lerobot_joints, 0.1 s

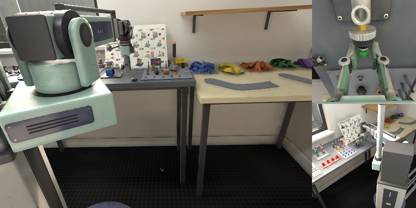R joints -55 89 60 60 0 -89 84, 383 474 892, 0 0 -100, 48 88 0, 23. Torso joints 639. Base. Camera 68 -543 1161, 39 81 -44, 89 -45 -5
{"j1.pos": -55.0, "j2.pos": 89.0, "j3.pos": 59.8, "j4.pos": 59.8, "j5.pos": -0.2, "j6.pos": -89.1, "j7.pos": 83.9, "grip.pos": 24, "t1.pos": 639.2, "forward.pos": 0.0, "left.pos": 0.0, "turn_left.pos": 0.0}

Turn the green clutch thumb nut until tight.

{"j1.pos": -54.9, "j2.pos": 89.0, "j3.pos": 53.8, "j4.pos": 53.8, "j5.pos": 0.0, "j6.pos": -86.1, "j7.pos": 83.8, "grip.pos": 24, "t1.pos": 639.2, "forward.pos": 0.0, "left.pos": 0.0, "turn_left.pos": 0.0}
